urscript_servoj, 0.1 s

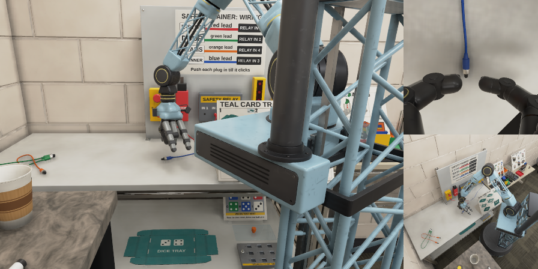R joints 22 47 31 112 -34 36 -141, 642 39 69, -9 5 -99, -99 13 10, 22, tips 0 -24 158, 30 124 157, 0 21 160, -30 124 157. Torso joints 581. Camera -358 591 474, 77 -56 -30, -58 -81 1
servoj([0.3845, 0.8266, 0.5432, 1.9484, -0.5976, 0.6331, -2.4669])
rq_move(218)
set_thumb([0.000, -0.024, 0.158])
set_index([0.030, 0.124, 0.157])
set_middle([0.000, 0.021, 0.160])
set_ring([-0.030, 0.124, 0.157])
set_torso([0.581])

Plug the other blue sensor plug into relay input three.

servoj([0.3869, 0.8787, 0.5206, 1.9339, -0.6298, 0.6025, -2.4842])
